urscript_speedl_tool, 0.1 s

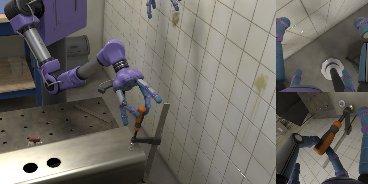R 91 839 1138, 45 59 -66, 77 12 63, 23, tips 0 -21 178, 116 0 177, 2 22 177, -118 0 176. L 222 724 1993, 43 90 -7, 49 -30 -82, 195, tips 0 110 179, 110 0 179, 0 -110 179, -110 0 179. Camera 1136, 5 55 83, 100 -10 0

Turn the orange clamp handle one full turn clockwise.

speedl(in_tool([0.000, 0.000, 0.000, 0.08, 0.03, 0.04]), a=5) # right
rq_move(242) # right
set_thumb([0.000, -0.107, 0.061]) # right
set_index([0.012, 0.000, -0.006]) # right
set_middle([0.011, 0.134, 0.075]) # right
set_ring([-0.017, 0.000, -0.004]) # right
speedl(in_tool([0.000, 0.000, 0.000, 0.00, 0.00, 0.00]), a=5) # left
rq_move(0) # left
set_thumb([0.000, 0.000, 0.000]) # left
set_index([0.000, 0.000, 0.000]) # left
set_middle([0.000, 0.000, 0.000]) # left
set_ring([0.000, 0.000, 0.000]) # left
